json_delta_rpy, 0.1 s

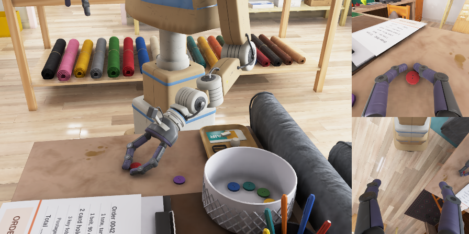R 347 2 318, 0 0 -100, 0 100 0, 126, tips 0 -74 146, 0 74 147. L 419 409 12, 88 12 -46, 14 -99 0, 12, tips 0 15 146, 0 -14 147. Camera 727 1023 538, -51 -70 -49, -81 59 0

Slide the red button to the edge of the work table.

{"left": {"position": {"x": -2.6, "y": -2.1, "z": 0.0}}}
